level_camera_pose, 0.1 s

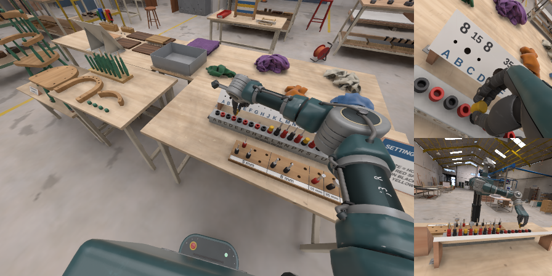R 146 494 553, -1 100 0, 46 0 89, 12, tips 15 33 124, 24 58 125, 6 60 125, -10 43 56, -22 41 51. Base. Camera 612, 0 79 61, 100 0 0
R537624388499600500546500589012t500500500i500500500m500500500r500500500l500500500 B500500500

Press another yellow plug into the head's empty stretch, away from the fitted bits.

R536625389499600501546500589000t502521493i497488495m500490496l501499501
